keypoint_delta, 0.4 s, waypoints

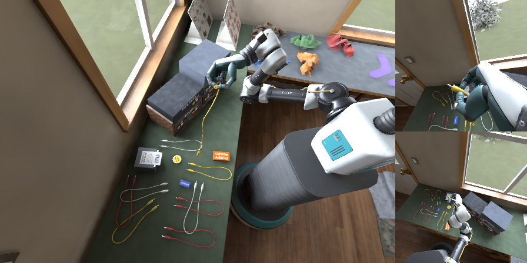R 81 488 440, -32 59 -74, -92 0 40, 1, tips 18 34 106, 19 56 108, 7 45 63, -10 43 57, -22 42 51. Base. Camera 1054, 3 88 48, 100 -3 0

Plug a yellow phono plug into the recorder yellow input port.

R534534501427496539440490543t501507498i502493495m500500500r500500499l500500500 B500500500
